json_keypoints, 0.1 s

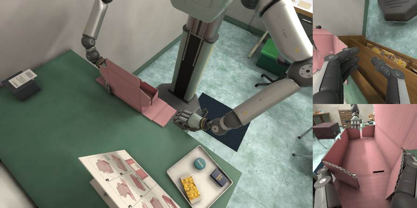R 471 -155 810, 3 96 -27, 100 -2 7, 126, tips 0 -87 138, 23 82 141, 0 80 143, -23 76 145. L 413 234 754, 3 -77 -64, -4 64 -77, 28, tips 0 24 145, 23 -22 146, 0 -22 146, -23 -21 147. Base. Camera 867 364 1577, -46 -30 -84, -63 78 7
{"right": {"points": [467.0, -270.5, 842.4, 398.2, -153.8, 805.1, 543.9, -156.2, 815.0], "thumb": [0.0, -86.7, 138.1], "index": [23.0, 82.4, 141.4], "middle": [0.0, 79.6, 143.0], "ring": [-23.0, 76.3, 145.4]}, "left": {"points": [409.3, 326.5, 830.6, 412.1, 249.6, 735.4, 413.9, 219.0, 772.3], "thumb": [0.0, 24.1, 144.7], "index": [23.0, -21.8, 146.2], "middle": [0.0, -21.6, 146.1], "ring": [-23.0, -21.2, 146.6]}, "base": [0.0, 0.0, 0.000]}

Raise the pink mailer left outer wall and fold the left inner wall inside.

{"right": {"points": [466.9, -270.7, 841.7, 398.1, -153.9, 804.7, 543.9, -156.3, 814.7], "thumb": [0.0, -85.7, 139.1], "index": [23.0, 81.7, 141.6], "middle": [0.0, 80.6, 143.0], "ring": [-23.0, 73.2, 146.5]}, "left": {"points": [409.3, 314.9, 811.5, 412.5, 237.9, 716.4, 413.7, 207.3, 753.5], "thumb": [0.0, 24.2, 144.9], "index": [23.0, -22.5, 146.3], "middle": [0.0, -22.4, 146.2], "ring": [-23.0, -21.1, 146.6]}, "base": [0.1, 0.0, 0.000]}
